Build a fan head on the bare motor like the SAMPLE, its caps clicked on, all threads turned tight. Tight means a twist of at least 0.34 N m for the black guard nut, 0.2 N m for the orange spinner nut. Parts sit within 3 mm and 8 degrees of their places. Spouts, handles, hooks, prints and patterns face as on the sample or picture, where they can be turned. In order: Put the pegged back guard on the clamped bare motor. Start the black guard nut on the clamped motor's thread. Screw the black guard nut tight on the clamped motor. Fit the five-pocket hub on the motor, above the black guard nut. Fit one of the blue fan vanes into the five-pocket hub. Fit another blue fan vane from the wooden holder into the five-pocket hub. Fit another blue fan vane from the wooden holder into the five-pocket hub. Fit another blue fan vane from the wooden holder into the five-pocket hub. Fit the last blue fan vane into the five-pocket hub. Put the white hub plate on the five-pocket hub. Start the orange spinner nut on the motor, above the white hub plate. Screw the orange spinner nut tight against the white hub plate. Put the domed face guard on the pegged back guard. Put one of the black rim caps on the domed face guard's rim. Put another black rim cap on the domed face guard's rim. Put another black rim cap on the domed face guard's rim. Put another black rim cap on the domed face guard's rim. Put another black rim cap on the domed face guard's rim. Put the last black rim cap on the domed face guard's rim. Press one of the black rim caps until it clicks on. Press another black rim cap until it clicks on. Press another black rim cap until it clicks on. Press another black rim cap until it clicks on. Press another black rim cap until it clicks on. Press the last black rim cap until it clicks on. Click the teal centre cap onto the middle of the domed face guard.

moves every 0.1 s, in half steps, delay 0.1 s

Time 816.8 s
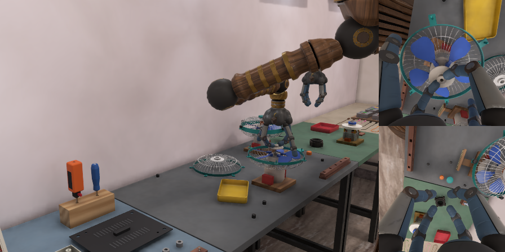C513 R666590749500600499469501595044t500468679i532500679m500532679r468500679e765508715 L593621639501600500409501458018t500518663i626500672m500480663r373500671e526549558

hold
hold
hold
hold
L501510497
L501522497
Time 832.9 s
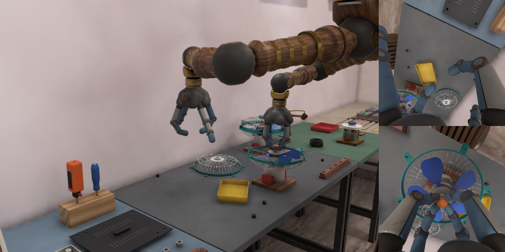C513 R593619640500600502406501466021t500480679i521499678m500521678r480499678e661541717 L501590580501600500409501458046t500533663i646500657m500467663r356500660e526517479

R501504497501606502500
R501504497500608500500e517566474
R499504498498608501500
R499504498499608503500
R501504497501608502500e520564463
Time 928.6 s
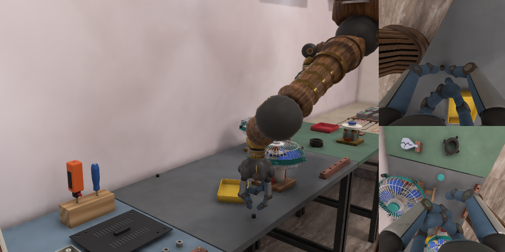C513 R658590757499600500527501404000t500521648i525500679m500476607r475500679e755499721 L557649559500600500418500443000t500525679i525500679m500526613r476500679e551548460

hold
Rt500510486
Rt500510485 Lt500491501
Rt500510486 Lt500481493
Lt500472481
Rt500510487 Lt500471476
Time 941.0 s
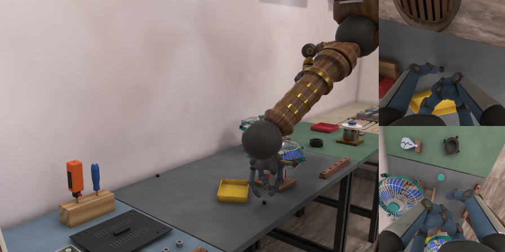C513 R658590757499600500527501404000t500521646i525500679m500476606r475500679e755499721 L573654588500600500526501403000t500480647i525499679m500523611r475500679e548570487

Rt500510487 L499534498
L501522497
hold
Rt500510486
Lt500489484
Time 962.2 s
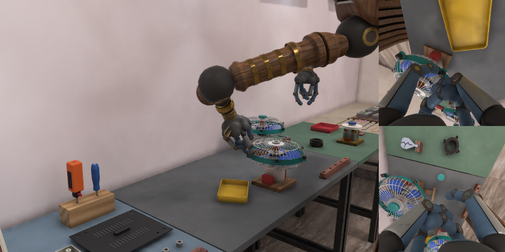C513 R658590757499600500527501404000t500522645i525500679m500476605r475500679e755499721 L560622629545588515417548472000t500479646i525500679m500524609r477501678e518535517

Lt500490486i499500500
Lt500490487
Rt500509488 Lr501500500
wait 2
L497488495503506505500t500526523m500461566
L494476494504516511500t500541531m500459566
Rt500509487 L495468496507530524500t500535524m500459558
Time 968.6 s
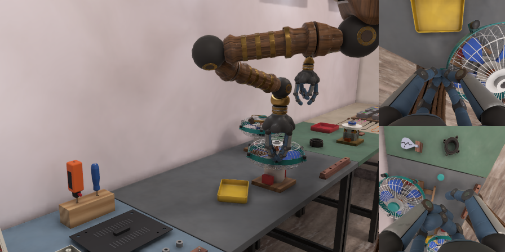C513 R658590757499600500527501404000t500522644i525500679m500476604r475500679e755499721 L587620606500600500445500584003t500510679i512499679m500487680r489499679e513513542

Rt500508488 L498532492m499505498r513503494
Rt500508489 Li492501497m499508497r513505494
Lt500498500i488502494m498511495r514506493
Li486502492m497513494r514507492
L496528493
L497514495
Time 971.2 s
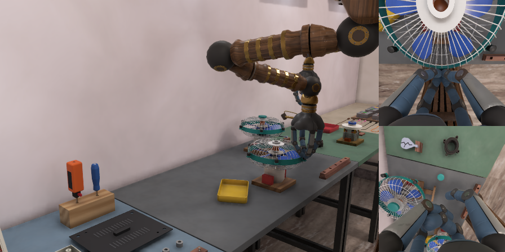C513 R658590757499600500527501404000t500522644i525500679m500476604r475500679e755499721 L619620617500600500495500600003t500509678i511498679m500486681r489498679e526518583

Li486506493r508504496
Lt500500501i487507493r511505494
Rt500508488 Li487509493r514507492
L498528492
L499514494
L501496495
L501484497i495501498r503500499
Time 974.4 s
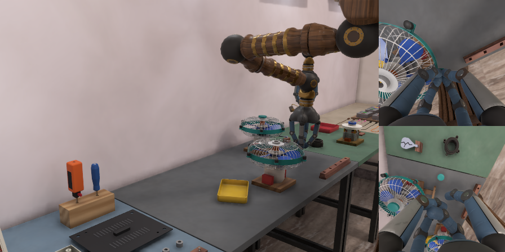C513 R658590757499600500527501404000t500492671i525500679m500486644r475500679e755499721 L626620650499600500545500589004t500512680i511500679m499488680r488500679e540512605

Rt500476504i514500500m500541519r486500500 L499468498499496498500t500497499i490500495
Rt500490500 L484456512500478500500t500498499i494500497m501504498
L463454528500456500500i496501498m500503499
L446464543500438500500t500498499
L437478551500428500500i496500498m500503498e483500480
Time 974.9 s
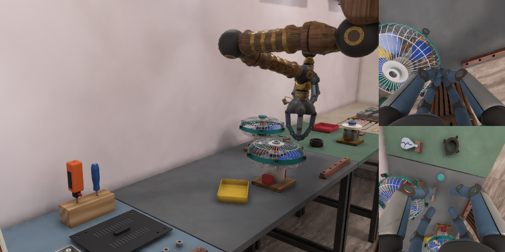C513 R658590756499600500527501404059t500460679i540500679m500539679r460500679e755499721 L620610655500600499523501597005t500511680i511500679m500487681r488500679e538507603

L435488555500424500500m500503498e490500487
L436496554500424500500e490506487
L442516548500430500500e495520491
L450534541501440502500
L467540526501462502500
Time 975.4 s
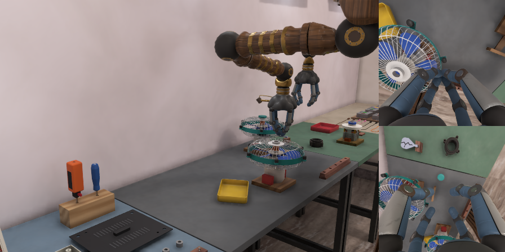C513 R658590757499600500527501404060t500460679i540500679m500540679r460500679e755499721 L603611670501600498456502590005t500511680i511499679m500487680r488499679e534509598

L487538510503484501500
L497532499503496501500
L501526495
L501524495
L500524493
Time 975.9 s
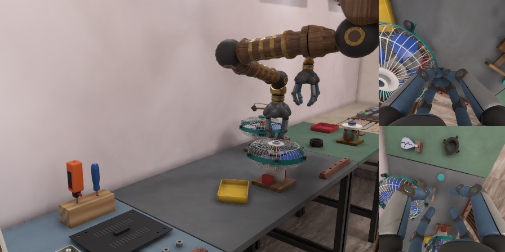C513 R658590757499600500527501404060t500460679i540500679m500540679r460500679e755499721 L600619673501600499445501583004t500511680i511499679m499487680r488499679e535516598

L499532491t500497498i493502496
L498538489t500496497i491502495m502504498e508520505
Lt500495496i489503494m504506498
L501536490t500494496i487503493m505507497
Lt500492496i486503493m507508497
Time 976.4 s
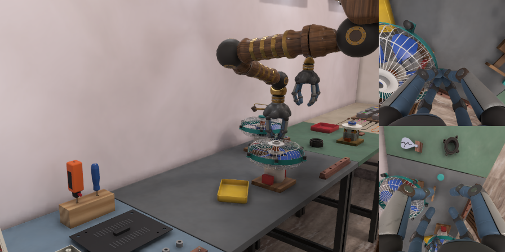C513 R658590756499600500527501404060t500460679i540500679m500540679r460500679e755499721 L600620673500600499445501583003t500512679i510500678m498489680r488501679e536516598

Lt500490496m509509496
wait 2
Lt500498499i497500498m502501498
R497498499 Lt500497499i495500498m503502498
Lt500496498i492500497m505502498
Lt500495497i490501496m506504497
Lt500494497i488502495m507506496
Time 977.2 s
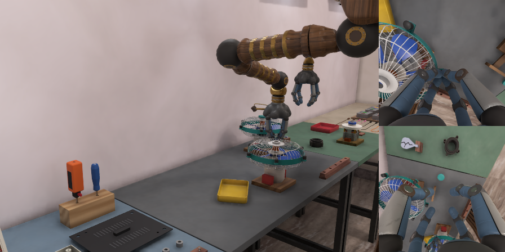C513 R658590757499600500527501404060t500460679i540500679m500540679r460500679e754499721 L600620673500600499445501583003t500511679i510499678m498488679r488500679e536516598

Lt500493496i488503494m509508495
L502526492
L501506495
L502488496t500498500i496501498m503504500
R501496497 L502474496i494502497m502503500
L485458490502508499500t500498499i495501497m500503499e490474492
L456450480502522499500i496500498e473456470
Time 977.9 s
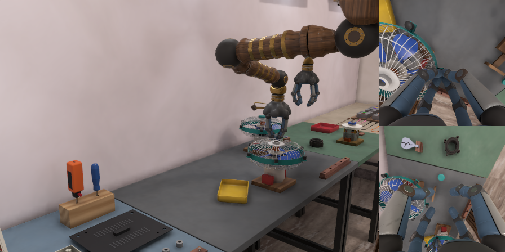C513 R658590757499600500527500404060t500460679i540500679m500540679r460500679e755499721 L600617673500600499446501584004t500512680i511500679m500488681r488500680e534513597

L422454469500538500500e459458445
L395468460500548500500t500498499i497500498m500503499e454468430
L388494459500550500500e459486427
L397522463500548500500e470500441
L425540472500536500500m500503498
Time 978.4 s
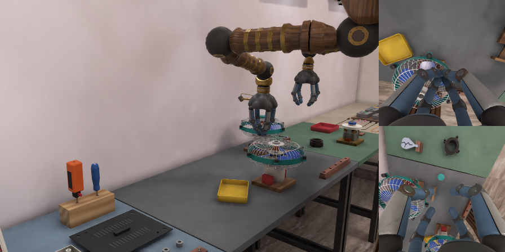C513 R658589757499600500527501404060t500460679i540500679m500540679r460500679e755498721 L576609665500600500481500598005t500512680i511500679m500487681r488500679e523505579

L463542485500518500500
L490534494
L502530496
L501524497
L499524494
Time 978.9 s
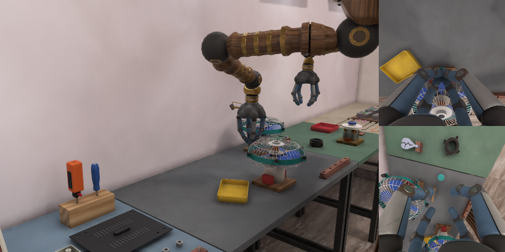C513 R658590757499600500527501404060t500460679i540500679m500540679r460500679e755499721 L568619662500600499494501600005t500512680i511500679m500488680r488500679e522511576

L501528490m500503499r504500498
L500534488i494500497m500505498r507500496
L500536488t500495497i491499496m499505498r510499495
L501536490498500501500t500492495i488498494m499505498r513497493
Lt500490494i488497495m498506498r513496493
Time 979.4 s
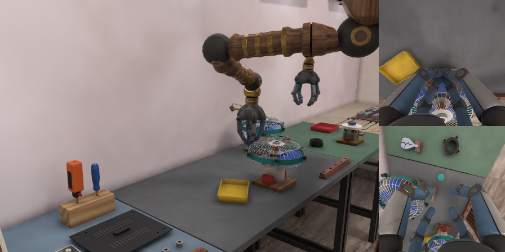C513 R658590756499600500527501404060t500460679i540500679m500540679r460500679e755499721 L568620662500600500494500600003t500513680i511501679m501490679r489502679e522512576

Lt500487493i488496494r513494493
L501536490t500485492i487495494m497506498r514493493
hold
L505536492t500498499i496500498m500501499r504499498
Li494500496m499503498r507499496
Li493500495m499504497r510499494
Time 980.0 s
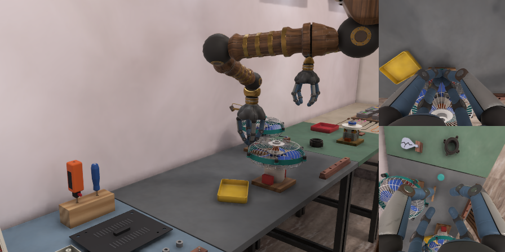C513 R658590757499600500527501404060t500460679i540500679m500540679r460500679e754499721 L568620662500600499494501600004t500512680i511500679m501489679r490500679e522512577

Lt500496499i490499494m498505498r512498493
Lt500494497i487499492m497505498r514497491
Lt500491496i485498492m496506498r515497491
L505536492
L506536494
L507536496
hold
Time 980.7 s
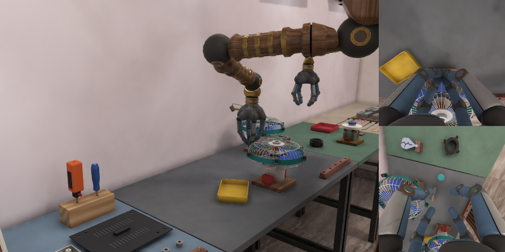C513 R658590757499600500527501404060t500460679i540500679m500540679r460500679e755499721 L568620662500600499494501600003t500511680i511500678m501489679r490500678e522512577

hold
L509536495
L510536497
hold
hold
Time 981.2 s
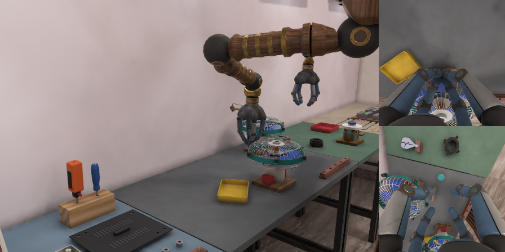C513 R658590757499600500527501404060t500460679i540500679m500540679r460500679e754499721 L568620663500600498494502600003t500511680i511500679m501488679r490500678e523512578

L511536498
L512536500e506518506
Le506518506
Lt500499499i494501497m498504499r504501498
Li491502496m497506498r506502497
Li488502495m495508498r509503497
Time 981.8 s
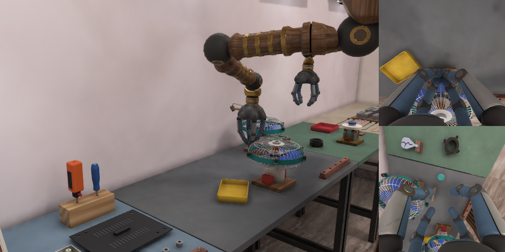C513 R658590756499600500527501404060t500460679i540500679m500540679r460500679e754499721 L568620663499600498494502600004t500511680i511500679m502488679r490500678e523511579

Li488502495m494509498r511503496
L512536500i487502494m492509497r512502494
L511536503i485501492m491510496r514501492
L512538505503500498500
hold
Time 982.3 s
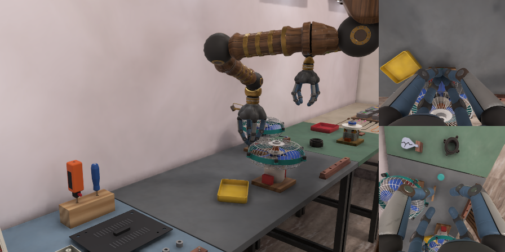C513 R658590756499600501527501404060t500460679i540500679m500540679r460500679e754499721 L569620662499600498494502600004t500513680i511501679m501490680r491501679e523511579

hold
hold
L512538505
hold
hold
L513538506
L516538507
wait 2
R498518501500508500500 L507518500
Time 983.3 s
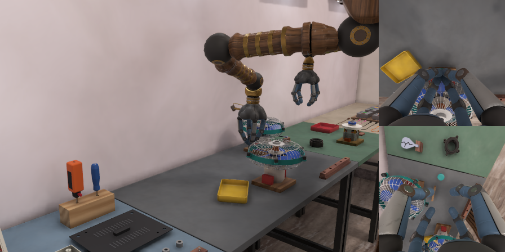C513 R658589756499600501527501404060t500460679i540500679m500540679r460500679e754499722 L569620663498600498494502600004t500513680i511501679m501489680r491501679e524511580

R498538501500518500500 L502500496
R498568504500530500500 L501494497i495499497m499500498r502499498
R497592502500540500500e481554507 L503488498i495498497m500496500
R496610498502542499500 L505480497i497499498m501495500e498486501
R498616497502540499500 L501470490502498499500i497500498m501503498
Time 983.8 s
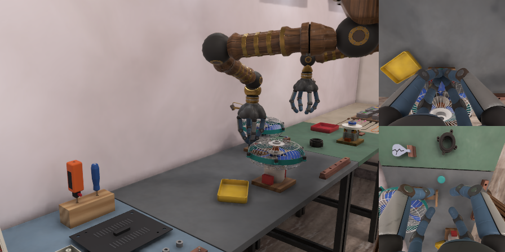C513 R657604758500600500506500400060t500460679i540500679m500540679r460500679e753508722 L569619663500600499494501600007t500513680i510500679m499486681r490500679e522511578

R498620497503534501500 L479458468502490499500m500505498
R496622498503526501500e474576495 L457452442500480500500m500506498
R497616495503518501500e469568495 L436458419500470500500
R498604497503512501500 L426468406500464500500i497500499
R499580498 L423474401499462498500
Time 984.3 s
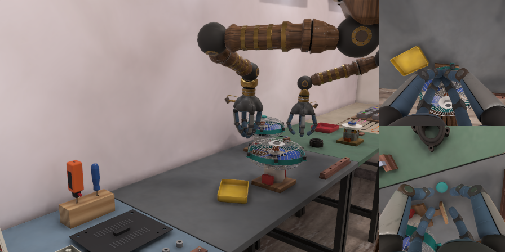C513 R656637758500600500477500403060t500460679i540500679m500540679r460500679e747527721 L560608652499600500480500598007t500512680i510500679m500486681r489500679e517502564

R500548500502502499500 L423474401499462498500e482474390
R503522498 L423476401499464498500e489472390
L422476402498464501500e496476394
R501500497501500502500 L423478401498462501500e502480392
L422478399498462501500e508478391
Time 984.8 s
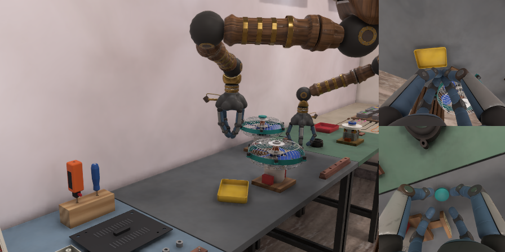C513 R656649758501600500474501403060t500460679i540500679m500540679r460500679e744535720 L537600623500600500444500583007t500512680i510500679m500486681r489500679e512493525

L421478400499462498500e514478394
L422476402499464498500e519478403
L422476402498464501500e523480412
L424478403498464501500e527482415
L427478408500464500500e528482425
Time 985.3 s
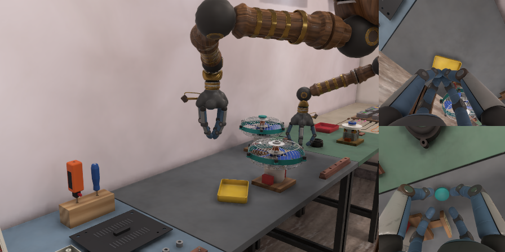C513 R656649758500600501474500403060t500460679i540500679m500540679r460500679e744535720 L515594597500600500419501559007t500512680i510500679m500486681r489500679e518487496

L434480416500468500500e526484438
L452484438498476501500
L470490460498486501500
L487496482498494501500
hold
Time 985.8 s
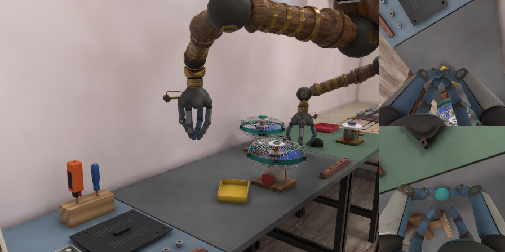C513 R656649758500600501474501403060t500460679i540500679m500540679r460500679e744536720 L501590580501600500408501539007t500512680i510500679m500486681r489500679e524484484

hold
R502498499
hold
hold
L502500499
R503500498
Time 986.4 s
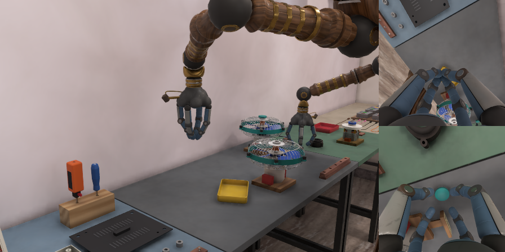C513 R656649758500600501474501403060t500460679i540500679m500540679r460500679e744535720 L501590580500600499408501539007t500512680i510500679m500486681r489500679e523484484

hold
L503500498
hold
hold
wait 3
R502508499
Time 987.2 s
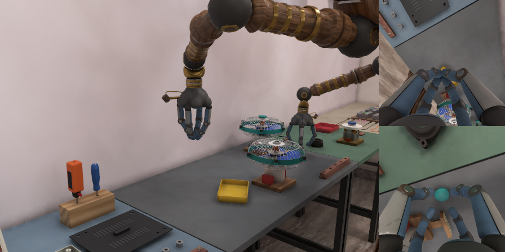C513 R656649758500600501474501403060t500460679i540500679m500540679r460500679e744536720 L502590580500600499408501539007t500512680i510500679m500486681r489500679e523484484

R500520500
R499534498500498500500
R502540499
R502534499
R501522497
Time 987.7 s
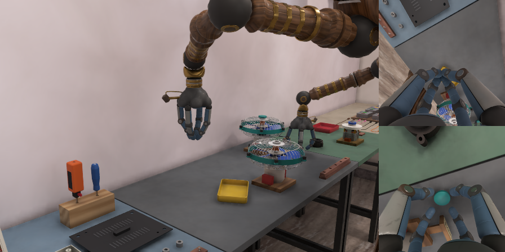C513 R656657758500600500475500403060t500460679i540500679m500540679r460500679e741541719 L502590580500600499408501539007t500512680i510500679m500486681r489500679e523484484

hold
R502500499
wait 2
Rt500503500i498500500m500497500r503500500
Rt500505500i496500500m500495500r505500500
Rt500505500i496500500m500495500r505500500
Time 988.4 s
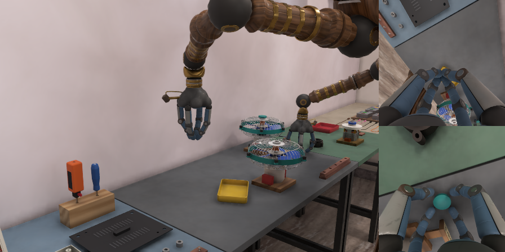C513 R656659758500600500475501403057t500462679i539500679m500539679r461500679e741542719 L502590580500600499408501539007t500512680i510500679m500486681r489500679e523484484

Rt500505500i495500500m500495500r505500500
Rt500505500i495500500m500495500r505500500
Rt500505500i495500500m500495500r505500500
Rt500505500i495500500m500495500r505500500
Rt500500499i495500500m500499500r506500500
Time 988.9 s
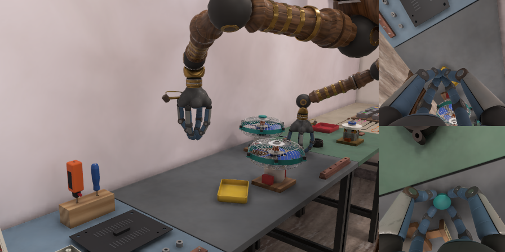C513 R656659758500600500475501403044t500469679i533500679m500532679r468500679e741542719 L502590580500600499408501539007t500512680i510500679m500486681r489500679e523484484

Rt500502499i499500499m500497499r502500499
Rt500509496i489500495m500486494r512500494
Rt500517493i478500489m500476488r522500488
Rt500521489i471500484m500470483r529500483
Rr528500484
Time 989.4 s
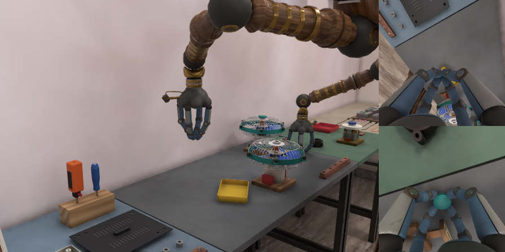C513 R656659758500600500475500403039t500471679i530500678m500530679r471500678e741542719 L502590580500600499408501539007t500512680i510500679m500486681r489500679e523484484

R501490497i473500485
R501478497t500519490
R502454499e505472509
R502430499e510458513
R502404499e517444513
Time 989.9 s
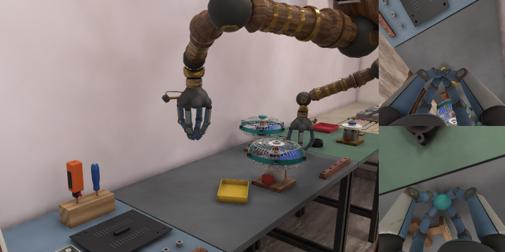C513 R656654758500600501475501403039t500472678i530500678m500530679r471500678e743538719 L502590580500600499408501539007t500512680i510500679m500486681r489500679e523484484

R500386496
R495378487
R487382473
R477392453e502444511
R466408434e489452513
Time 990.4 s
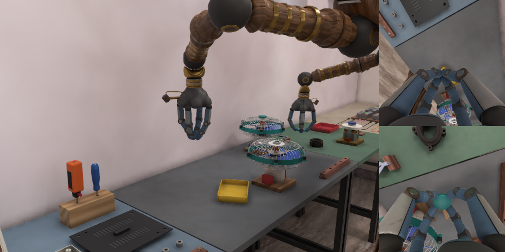C513 R655625755500600501475501403039t500472678i530500678m500530679r471500678e749522722 L502590580500600499408501539007t500512680i510500679m500486681r489500679e523484484

R456432412e480468514
R448452400e470484515
R446472392e455498517
R444486389e446512518
R444492389e437516519
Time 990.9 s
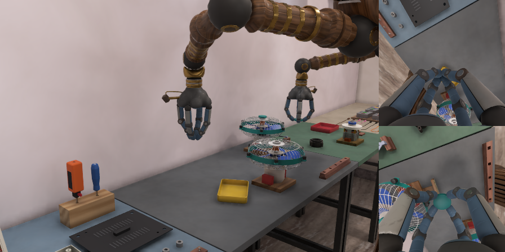C513 R641608729500600501475501403039t500472678i530500678m500530679r471500678e742515726 L501590580500600499408501539007t500512680i510500679m500486681r489500679e523484484

R445492391e432514519 L502498499
R445492391
R445492391
R444492389
R445492391
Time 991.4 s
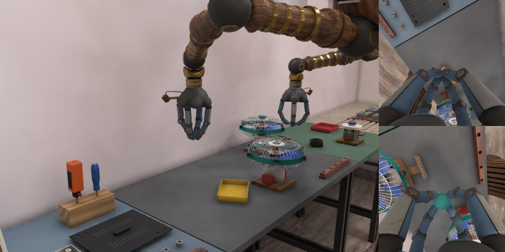C513 R627606703500600501475501403039t500472678i530500678m500530679r471500678e726519730 L501590580500600499408501539007t500512680i510500679m500486681r489500679e523484484

R445494391e394522504
R445494391e389518500
R446492392
R448492391
R447492390
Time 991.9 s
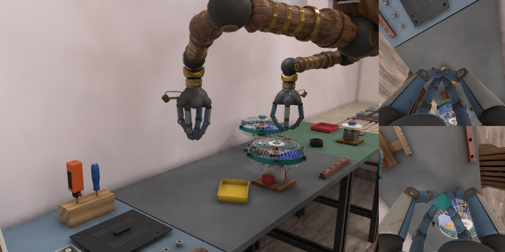C513 R609604670500600501475501403039t500472678i530500678m500530679r471500678e690526729 L501590580500600499408501539007t500512680i510500679m500486681r489500679e523484484

R448492391m501470483r527501485
R450494399e386516465
R456494410e400510464
R470494434e429508470
R483496459
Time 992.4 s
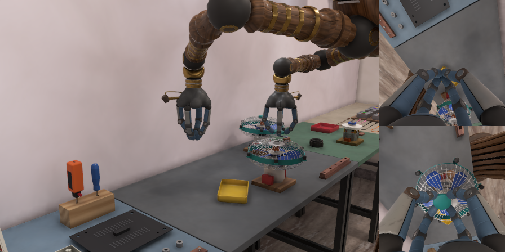C513 R596603645501600501475501403039t500472678i530500678m500530679r471500678e665529722 L501590580501600499408501539007t500512680i510500679m500486681r489500679e523484484

R493498483
hold
hold
hold
hold
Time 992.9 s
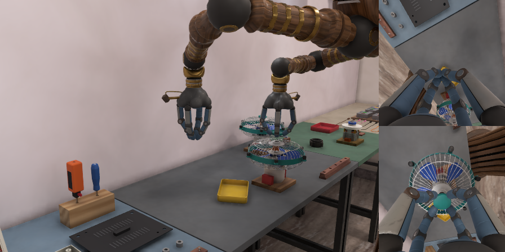C513 R593603640500600501475501403039t500472678i530500678m500530679r471500678e659530719 L501590580500600499408501539007t500512680i510500679m500486681r489500679e523484484

hold
hold
R505500501
hold
hold
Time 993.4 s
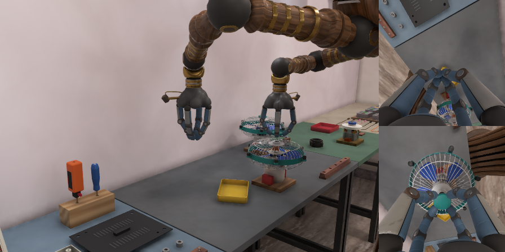C513 R593603639500600501475501403039t500472678i530500678m500530679r471500678e660531719 L501590580501600499408501539007t500512680i510500679m500486681r489500679e523484484

hold
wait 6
L504496502
hold
hold
L504498500
